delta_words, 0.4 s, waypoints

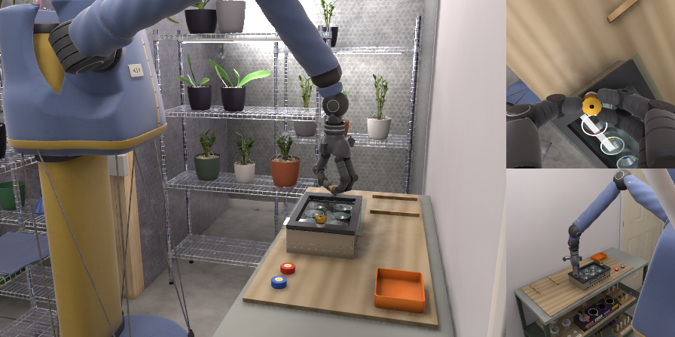R 239 445 1397, 0 100 -1, 56 -1 -83, 19, tips 0 -22 158, 15 18 159, -15 20 159. Base. Camera 551, 0 26 97, 100 1 0

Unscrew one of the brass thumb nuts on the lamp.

R up 1 cw 1 close 2t500500500m500500500 B500500500
